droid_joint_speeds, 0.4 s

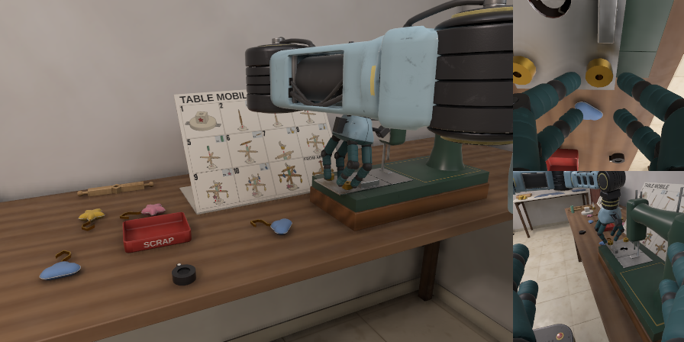R joints -7 44 38 102 -45 99 -147, 369 -337 266, 19 98 -7, 98 -20 -9, 112, tips 19 -66 131, 19 66 131, -19 66 131, -19 -66 131. L joints 87 22 -90 87 82 -102 69, 487 104 104, -2 25 -97, -100 -9 0, 29, tips 19 23 131, 19 -23 131, -19 -22 131, -19 22 131. Torso joints 614. Camera -162 516 370, 90 -31 -31, -33 -94 -2

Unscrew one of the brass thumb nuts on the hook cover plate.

[0.01, 0.00, 0.00, 0.00, 0.00, 0.00, 0.01, 0.00, 0.000, 0.000, 0.000, 0.000, 0.000, 0.000, 0.000, 0.000, 0.000, 0.000, 0.000, 0.000, 0.10, 0.26, -0.12, 0.43, -0.23, 0.48, -1.94, 0.74, 0.000, 0.000, 0.000, 0.000, 0.000, 0.000, 0.000, 0.000, 0.000, 0.000, 0.000, 0.000, -0.004]
